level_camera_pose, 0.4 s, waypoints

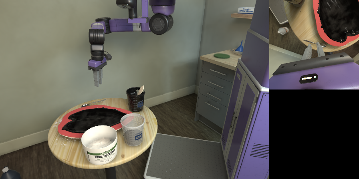R -219 427 958, -10 99 4, -37 0 -93, 22. Camera 577, -1 44 90, 100 3 0
R445607489490599504463500407022

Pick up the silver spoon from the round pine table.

R445613495488599498510499400022
